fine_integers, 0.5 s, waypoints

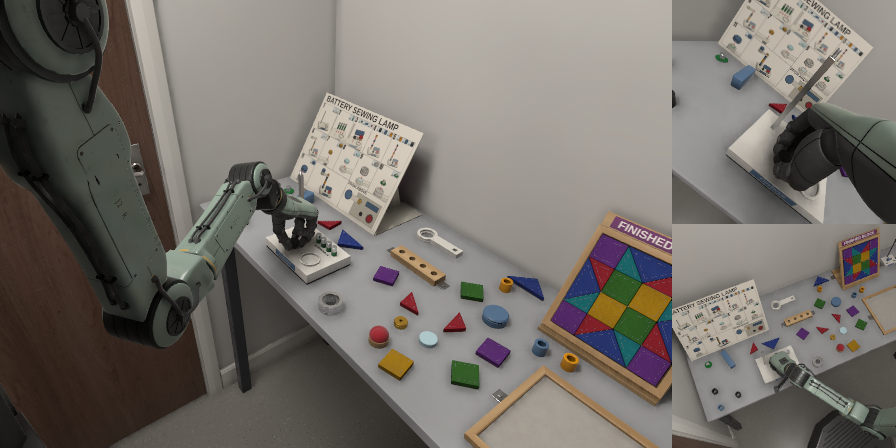R 574 163 52, 2 5 -100, 99 -12 2, 12, tips 18 40 148, 32 70 150, 7 73 150, -13 52 67. Base. Camera -83 -489 704, 66 52 -54, 63 -78 2
57377,16331,5157,-23366,-20686,-714,1206,1780,4034,14750,3219,7039,14966,729,7260,14950,-1335,5209,6719,0,0,0

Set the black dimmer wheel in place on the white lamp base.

57430,16280,4992,-23369,-20686,-719,1394,1820,3978,14752,3234,7177,14975,729,7365,14950,-1333,5212,6711,-7,0,-1
